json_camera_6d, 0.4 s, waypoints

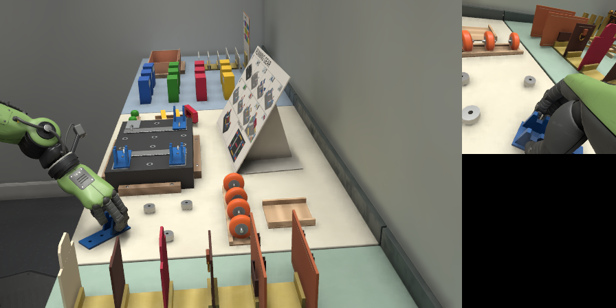R -246 137 1063, 23 78 58, 75 24 -62, 28, tips 15 25 124, 24 69 125, 7 68 125, -10 40 61. Base. Camera 566, -3 -92 -39
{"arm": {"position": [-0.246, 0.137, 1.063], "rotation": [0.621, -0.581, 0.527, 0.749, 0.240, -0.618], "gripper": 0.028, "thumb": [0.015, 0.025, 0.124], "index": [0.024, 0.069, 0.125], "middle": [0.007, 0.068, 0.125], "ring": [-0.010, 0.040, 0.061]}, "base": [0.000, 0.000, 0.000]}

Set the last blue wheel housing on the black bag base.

{"arm": {"position": [-0.244, 0.122, 1.059], "rotation": [0.619, -0.581, 0.528, 0.748, 0.233, -0.621], "gripper": 0.014, "thumb": [0.016, 0.034, 0.122], "index": [0.023, 0.064, 0.125], "middle": [0.006, 0.064, 0.123], "ring": [-0.010, 0.041, 0.057]}, "base": [0.000, 0.000, 0.000]}
